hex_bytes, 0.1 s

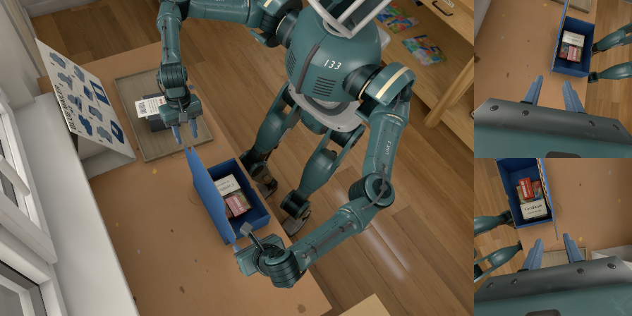R -90 923 646, 13 96 -23, -88 1 -48, 40. L 82 937 324, -29 81 51, 87 1 49, 40. Base. Camera 1156, 5 85 53, 100 -6 0

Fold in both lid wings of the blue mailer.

80080A80080A8087FAA37800800800800800800A35800800800
